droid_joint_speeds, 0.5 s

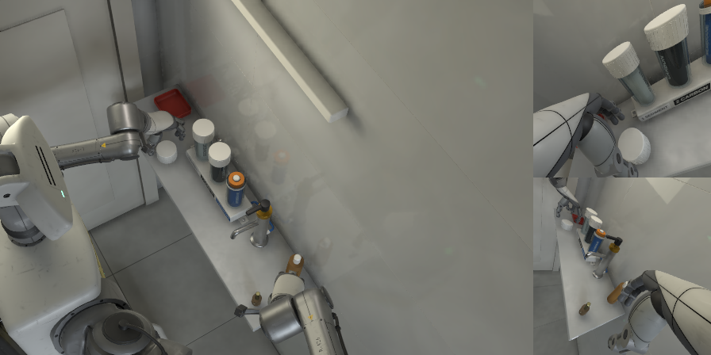R joints 69 76 -93 125 -133 33 -134, 464 -208 182, 0 0 -100, 76 65 0, 60, tips 12 13 134, 26 88 135, 7 89 135, -11 43 71. L joints -11 32 -13 121 7 -69 35, 468 381 63, 0 0 -100, -98 -18 0, 81, tips 11 -2 134, 25 -100 135, 6 -100 135, -11 -44 71. Torso joints 875. Base. Camera 81 -546 1600, 33 39 -86, 85 -53 8

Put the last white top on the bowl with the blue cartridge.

[0.00, 0.00, 0.00, 0.00, 0.00, 0.00, 0.00, 0.42, 0.000, 0.000, 0.000, 0.000, 0.000, 0.000, 0.000, 0.000, 0.000, 0.000, 0.000, 0.000, -0.02, -0.06, -0.03, -0.15, -0.06, 0.16, -0.02, 0.37, 0.004, -0.014, 0.000, -0.001, 0.020, 0.000, 0.000, 0.019, 0.000, 0.000, 0.000, 0.000, 0.000, 0.000, 0.000, 0.000]
